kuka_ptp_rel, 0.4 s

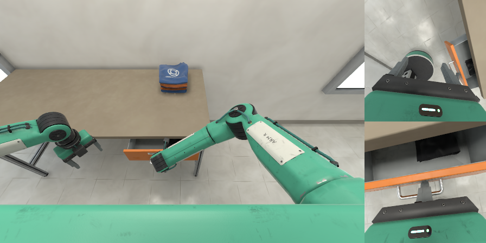R joints 67 -4 -126 85 -146 68 -61, 485 95 735, 50 0 -86, 0 -100 0, 0. L joints 70 82 -94 129 73 -74 -81, 388 390 949, -1 0 -100, 77 -64 -1, 90. Torso joints 735. Base. Head 0 52. Camera 129 3 1518, 61 0 -79, 0 -100 0

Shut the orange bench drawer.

R: PTP_REL {A1 0.23, A2 -0.12, A3 -0.30, A4 -3.10, A5 -1.87, A6 -1.78, A7 -0.26}
R: GRIP(0.2)
